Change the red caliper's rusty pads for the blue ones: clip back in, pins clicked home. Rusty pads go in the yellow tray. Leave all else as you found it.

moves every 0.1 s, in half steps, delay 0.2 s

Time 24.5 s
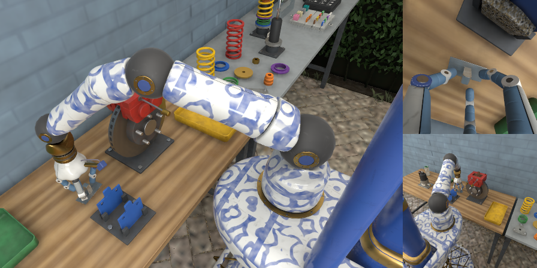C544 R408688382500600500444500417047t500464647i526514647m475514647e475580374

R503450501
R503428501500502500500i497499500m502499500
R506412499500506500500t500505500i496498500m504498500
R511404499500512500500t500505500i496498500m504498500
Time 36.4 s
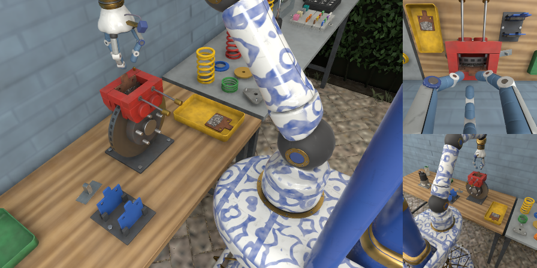C544 R445609431502600499410501456026t500479647i518510647m482510646e510543384

hold
hold
hold
hold
hold
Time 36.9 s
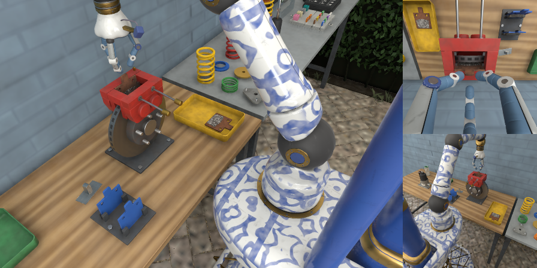C544 R444611430501600499410500456026t500479647i518510647m482510646e510544384

hold
R501510502501500502500
R501524502
R500536500
R500542500503502501500t500503500i497498500m502499500
R500538500t500505500i495497500m504498500
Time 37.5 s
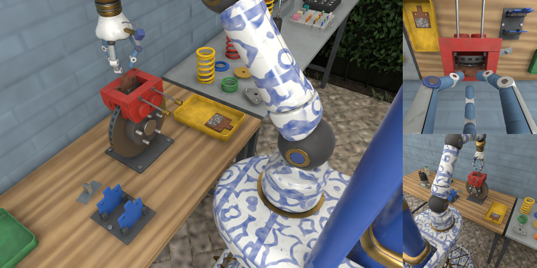C544 R444614431500600499410500456026t500479647i518510647m482510646e510543384

R500528500501500502500t500505500
R500516500t500505500i495497500m504498500
Rt500505500i495497500m504498500
Rt500505500i495497500m504498500
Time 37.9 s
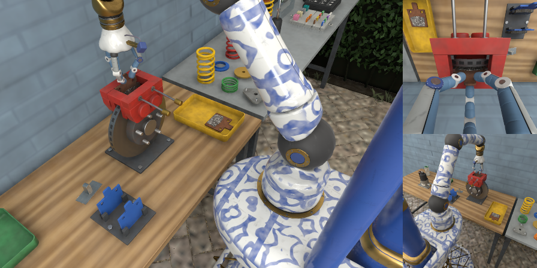C544 R444621431499600500410500456017t500484647i514508647m485509647e510544384

Rt500505500i495497500m504497500
Rt500505500i495497500m504497500
R500500500t500501500i494497500m500500499
Rt500504497i493497496m507496496
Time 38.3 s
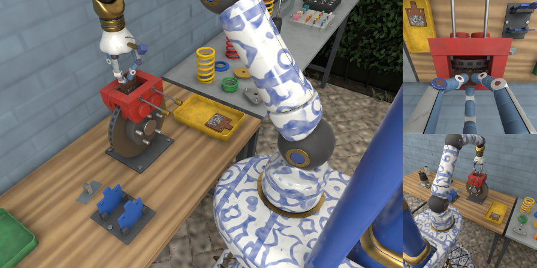C544 R444621430499600500410500456007t500489647i509505647m488507647e510544384

Rt500512493i484492489m517490489
Rt500518489i478489482m525486483
Ri479490484m524486483
Rt500517490i479490484m524486483
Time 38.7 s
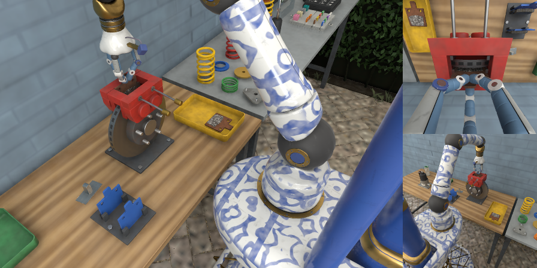C544 R444622430499600500410500456001t500492645i506502646m490506646e510544384

Ri478489483
Ri478488482
R500496500t500517489m524485482
Rt500518489i477488481m525485482
hold
Rt500519488i476487480m525485481
hold
R500492500
R502480499
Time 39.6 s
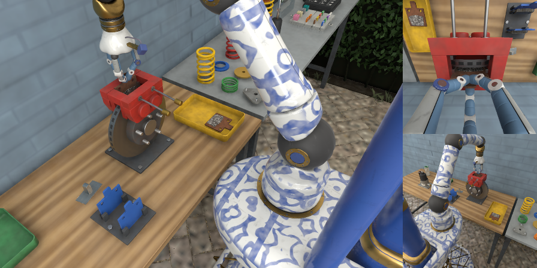C544 R444621430499600500410500456000t500493645i505502646m490506646e510544384

R502460499
R502438499
R500418500
R502408499
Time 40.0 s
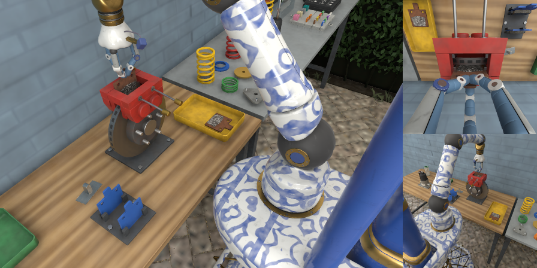C544 R444614430499600501410500456000t500493645i505502646m490506646e511543384

R517418514m526485480
R541440537
R567466564
R587488582
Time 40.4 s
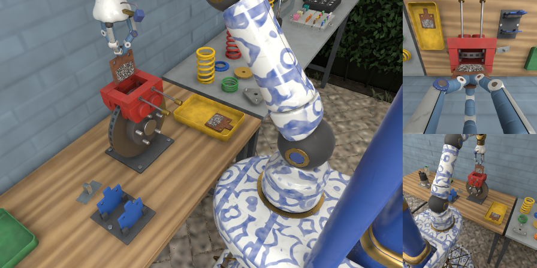C544 R447598434499600501410499456000t500493645i505502646m490506646e513542385

R597500593
R601504595
R599516592
R594536588504500503500
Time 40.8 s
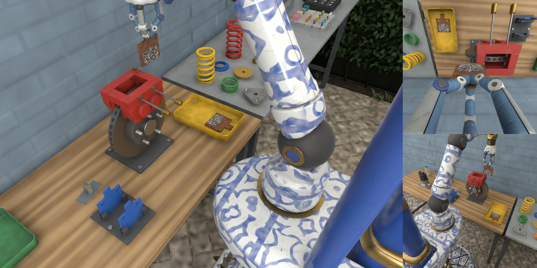C544 R466597452499600500410499456000t500493645i505502646m490506646e520541390

R581566576506500506500
R563594561509500511500
R542616543512498514500
R527628528513498516500
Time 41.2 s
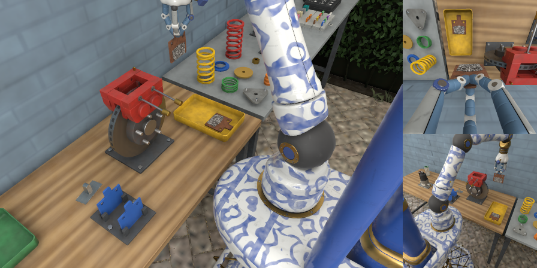C544 R483610468494600503410496456000t500493645i505502646m490506646e526541395

R521634521513500516500
R517636518511500517500
R516632516511498517500e503520535
R516628516511498517500e505528543
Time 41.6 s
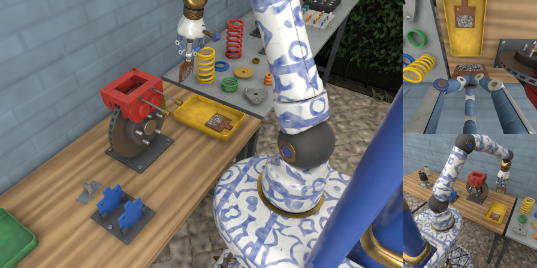C544 R488637473483598511411490455000t500493645i505502646m490506646e529542400

R514612513509500513500
R509592509508500510500
R504574503506500506500
R500564500
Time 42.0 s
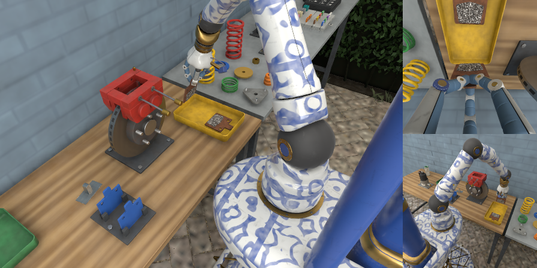C544 R491661476475595516413485454000t500493645i506502646m490506646e530548409

R499552498t500510495i487493492m514492492
R497538499t500499500i499500500m501500500
R499524498i501500500m499500500
Rt500499499i501501499m499500499
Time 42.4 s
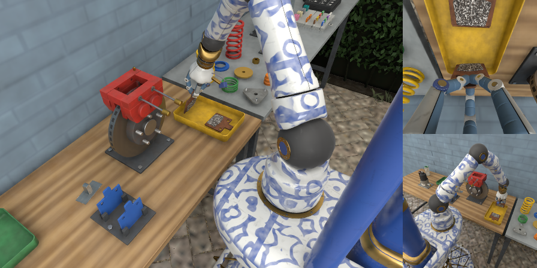C544 R491672477474595517413484453002t500492646i506502646m489507647e530553415

R504506495t500499499i501501499m499500499
R510510492t500498499i502501499m499501499
R518518488t500493500i508506500m494504499
R527526483t500492501i510507501m494504500
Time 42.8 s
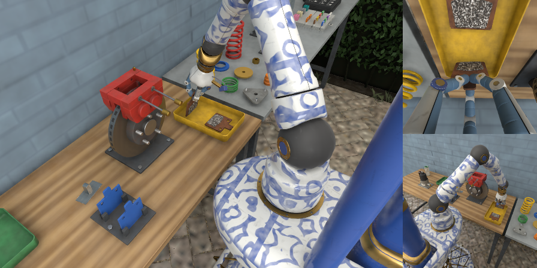C544 R492674476474595518413484453007t500490645i508503646m487508646e531554416

R531532481i507506501m496502500
R531538481t500497501m500500501
R524536485t500493501i505504501m497501501
R517530489t500489500i507504500m494503500
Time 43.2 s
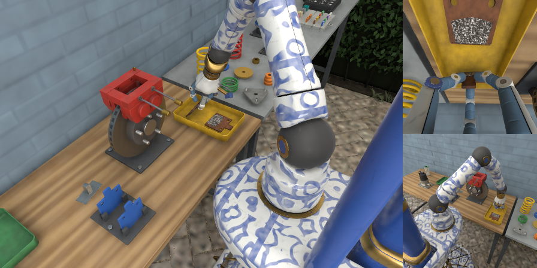C544 R498681472473595518413484453023t500482646i517509646m483511646e536555418

R508520493t500489500i507504500m494503500
Rt500492500i505504500
Rt500497500
Rt500502500i500501500
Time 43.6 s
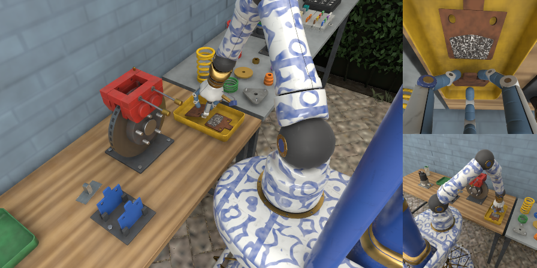C544 R500685470473595518413484453040t500470647i524513647m477513647e538557421

Rt500504500i499499500
hold
hold
hold
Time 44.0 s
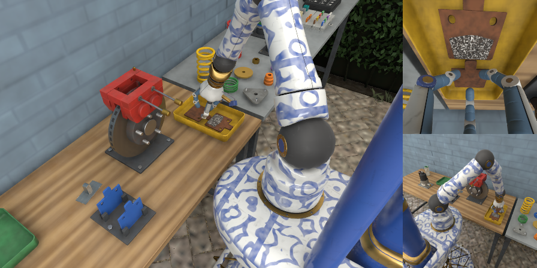C544 R500685470474595518413484453038t500473647i524514647m477514647e538557421

hold
R502502499
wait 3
R500488500t500505500i495497500m505497500
R500472500
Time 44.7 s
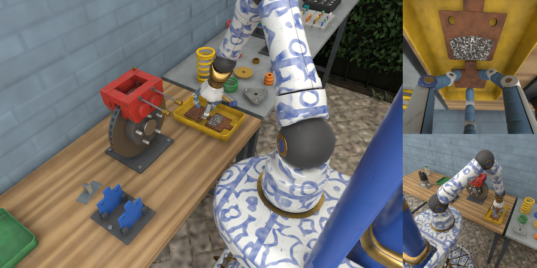C544 R500685470474595518413484453038t500473647i524513647m477514647e538558421

R500448500t500505500
R497426499t500505498i493496497m507496497
R490400494498500496500t500501500i499500500m501499500
R483380486495500496500e473440419
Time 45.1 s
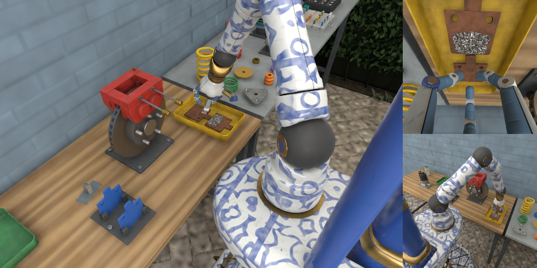C544 R500676470473595518413484453026t500479646i518510646m482510646e538551415

R477368483494500494500i502501501e475444413
R473366480493500492500e485452419
R471368477493502488500
R469368473493502488500
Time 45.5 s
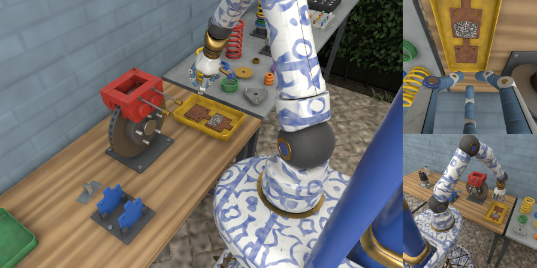C544 R496650467477596515412486454026t500479647i518510647m482510647e534540398

R465374462492500490500
R460384444492500490500
R450408422492500490500
R443434401492500490500
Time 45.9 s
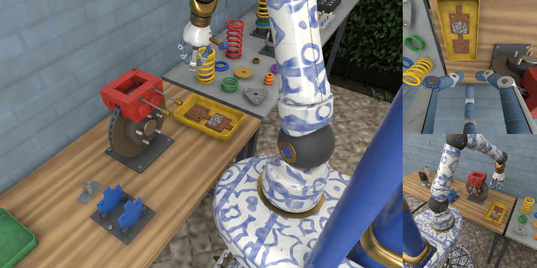C544 R489625459484598511411491455026t500479647i518510646m482510647e534534385

R440464387493500492500
R440484378494500494500
R440496375494500494500
R440498375494500494500
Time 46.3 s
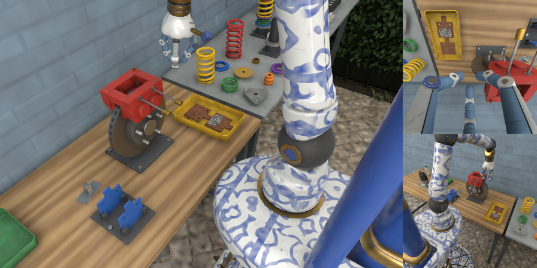C544 R477615437490599507411494456026t500479647i518510646m482510647e536530374

R440500375494500494500
R440500375494500494500
R442500374494500494500
R442502374495500496500
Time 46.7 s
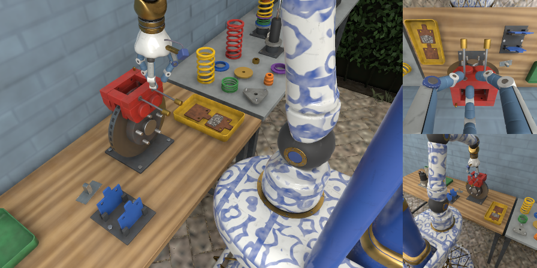C544 R466615411495600505410497456026t500479647i518510646m482510647e536529368

R445510375494500497500
R447522379494500497500
R456546387495500496500
R465572396496500497500
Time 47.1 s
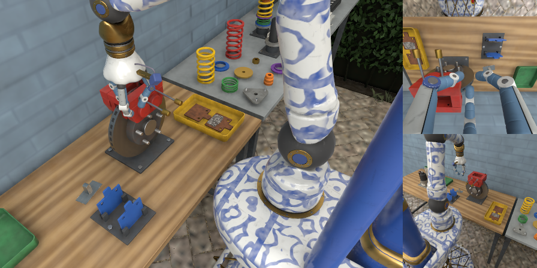C544 R454617385498600502410499456026t500479647i518510646m482510647e531530366

R479594409
R490610423
R497618437498500501500
R500616445
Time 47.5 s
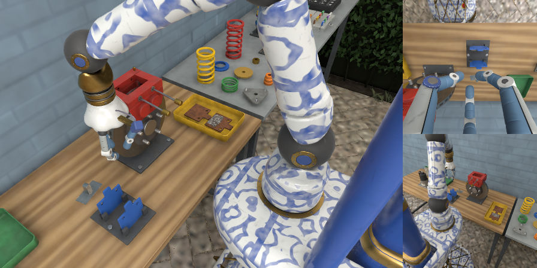C544 R449635366500600501410500456026t500479647i518510646m482510647e521534364

R501602461
R501586477
R501560490
R501538497
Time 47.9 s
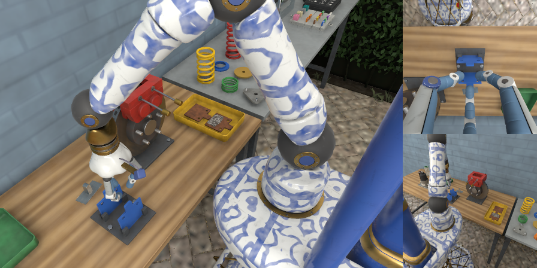C544 R450657357500600500410500456026t500479647i518510646m482510647e509539364

R500516500
hold
R501500502
hold
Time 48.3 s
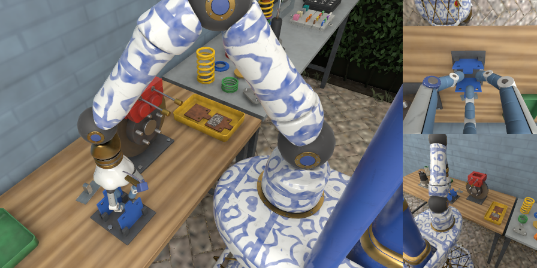C544 R450662357500600500410500456026t500479647i518510646m482510647e506541364

hold
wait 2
R504508500
R509520500
R510534501
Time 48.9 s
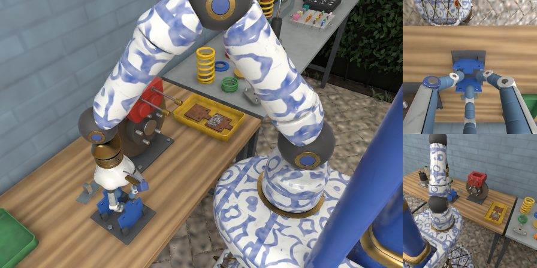C544 R450662357500600500410500456026t500479647i518510646m482510647e506541364

R507540501t500503500i498499500m503499500
R503536501t500505500i496498500m505498500
R502528499t500505500i496498500m505497500
R500516500t500505500i496498500m505497500
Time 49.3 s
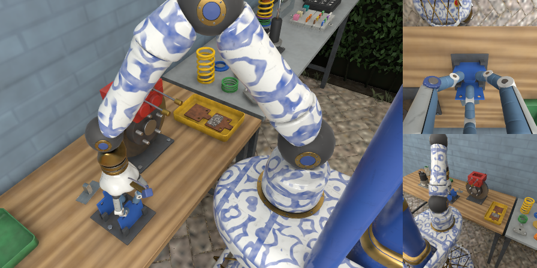C544 R451670357500600500410500456022t500481647i517510647m484509647e502544364

Rt500505500i496498500m505497500
Rt500505500i496498500m505497500
Rt500505500i496497500m505497500
Rt500500499i495497500m501499499
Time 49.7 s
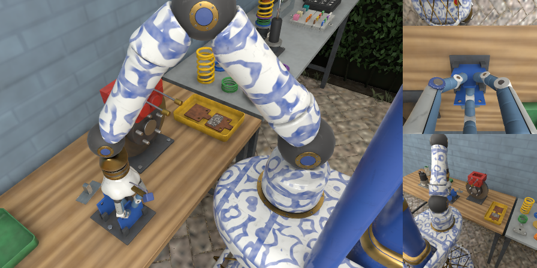C544 R451672357500600500410500456011t500487647i512507647m489506647e501545364

Rt500504498i495498497m506496496
Rt500512493i486493491m516490489
Rt500519489i479489484m525485481
Rt500519489i478490484m528483478
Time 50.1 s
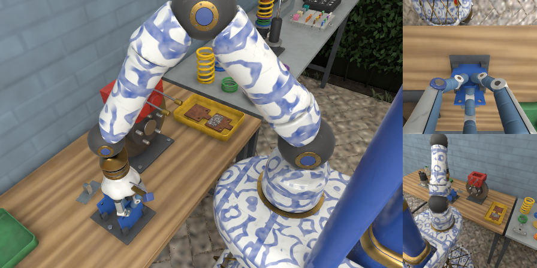C544 R451672357500600500410500456004t500490646i508503645m490506647e501545364

Rt500517490i481492487m528483477
Rt500516491i480490485m528483478
hold
R500496500
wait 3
R500486500
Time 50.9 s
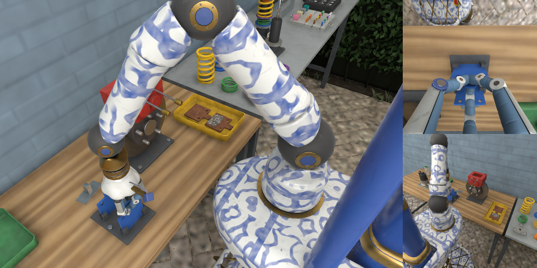C544 R451672357500600500410500457000t500492645i506501643m491506647e501545364

R502472499
R503448501
R500428500
R501410502500506500500
R500406504499514498500t500517489m527484479
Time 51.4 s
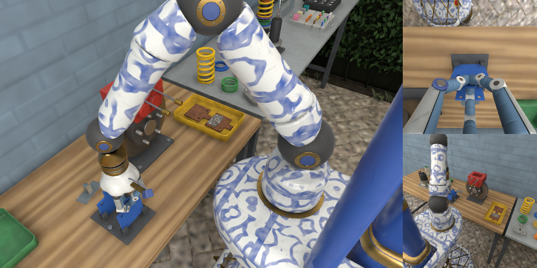C544 R452665357500600500410500457000t500492645i506501643m491506647e507541364

R499414507499532498500
R499428510499548498500
R499436514500566500500
R501436518500580500500
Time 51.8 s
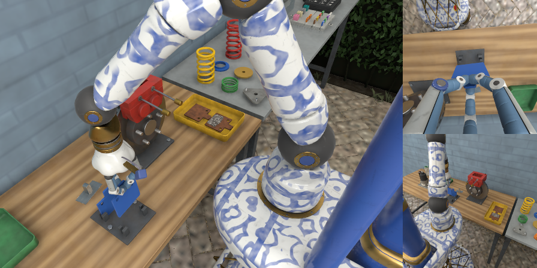C544 R451647358500600500404500471000t500492645i506500643m492506647e517535362

R501434522500590500500
R501436522499592498500
R499436523499592498500
R498434522499592498500
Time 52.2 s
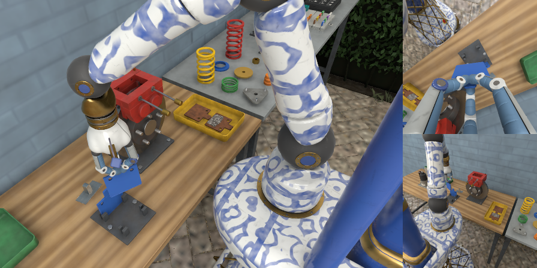C544 R451634362500600500404500529000t500492645i506500643m492506647e523532361

R500432521502592499500
R501430522502594499500
R499430523500594500500
R499428523499594498500
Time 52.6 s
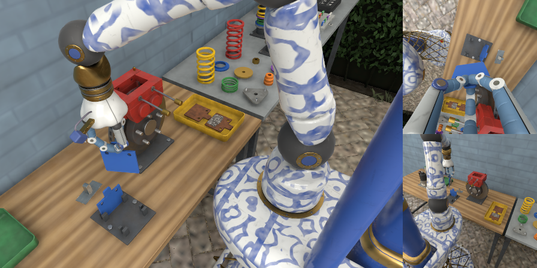C544 R451620366501600500442501582000t500492645i507500643m492506647e528531360

R499430528501592497500
R499432535502592499500
R496436550502594499500
R493444570502592499500
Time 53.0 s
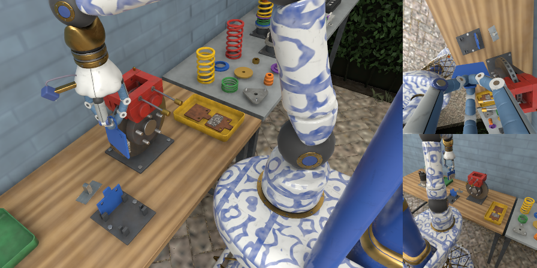C544 R451606372501600499505501600000t500492645i507500643m492506647e529530360

R488464598501578497500
R486484620500562500500
R486496631502552499500
R486502631502546499500
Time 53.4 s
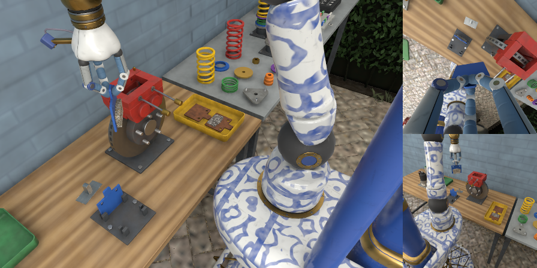C544 R449596388502600498561500579000t500492645i507500643m492506647e524532365

R483504630502542499500
R484504625503540501500
R487504605503534501500
R491506583503526501500
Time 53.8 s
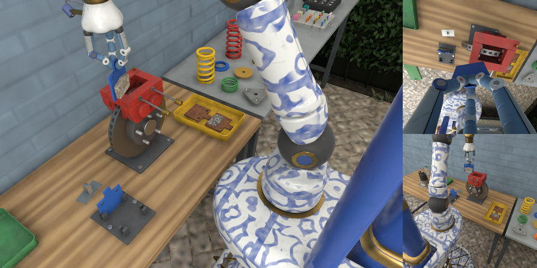C544 R445597415502600498584499555000t500492645i507500643m492507647e511540375

R493514550502516499500
R496518523
R500512504
R502502499501500502500
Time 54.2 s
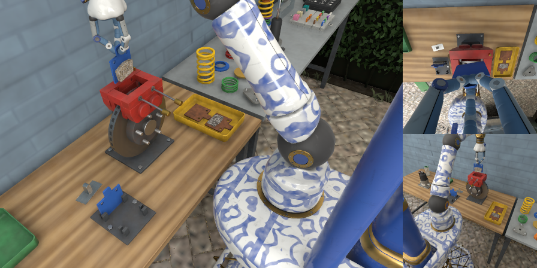C544 R443599430502600498592498540000t500492645i507500643m492507646e506545382

hold
hold
hold
hold
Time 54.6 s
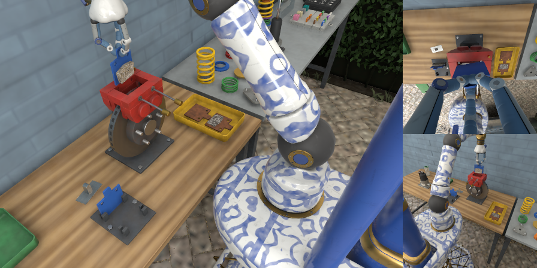C544 R443601431502600499592499540000t500492645i507500643m492507646e506545381

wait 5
R502502499500508500500
R503506501497516499500
R503512501497518499500
R501516502497518499500
